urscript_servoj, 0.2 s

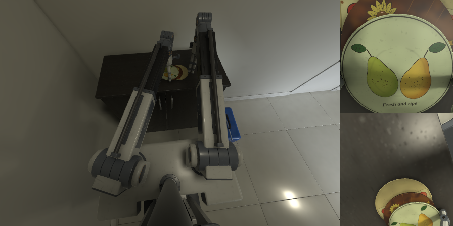R joints 7 104 197 0 -104 -163, 645 -241 97, -1 1 -100, -91 41 1, 126, tips 0 -92 134, 12 91 136, -12 91 135. L joints -21 96 245 0 -95 24, 671 -68 15, 1 0 -100, -100 -6 -1, 126, tips 0 86 139, 12 -83 142, -12 -82 142. Torso joints 685. Camera 24 -8 635, 44 -5 -90, -11 -99 0
servoj([0.1218, 1.8132, 0.197, 0.0077, -1.8183, -2.8364]) # right
rq_move(0) # right
set_thumb([0.000, -0.092, 0.134]) # right
set_index([0.012, 0.091, 0.136]) # right
set_middle([-0.012, 0.091, 0.135]) # right
servoj([-0.3661, 1.6707, 0.245, -0.0021, -1.6608, 0.4266]) # left
rq_move(0) # left
set_thumb([0.000, 0.086, 0.139]) # left
set_index([0.012, -0.083, 0.142]) # left
set_middle([-0.012, -0.082, 0.142]) # left
set_torso([0.685])

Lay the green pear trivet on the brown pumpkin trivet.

set_middle([-0.012, 0.092, 0.135]) # right
servoj([-0.3665, 1.6802, 0.245, -0.0025, -1.6696, 0.4269]) # left
set_thumb([0.000, 0.089, 0.137]) # left
set_index([0.012, -0.086, 0.140]) # left
set_middle([-0.012, -0.085, 0.140]) # left
